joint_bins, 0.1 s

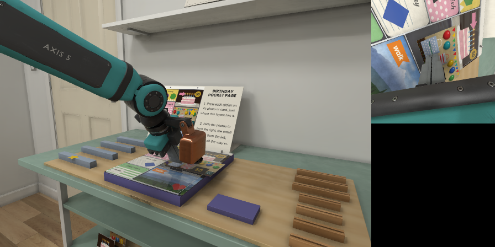R joints 31 -9 125 15 32 65, 579 -277 69, 53 -16 -83, 79 -24 56, 0. Camera -8 -464 288, 95 26 -19, 26 -97 0

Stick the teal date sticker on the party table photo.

128 128 129 129 126 127 0
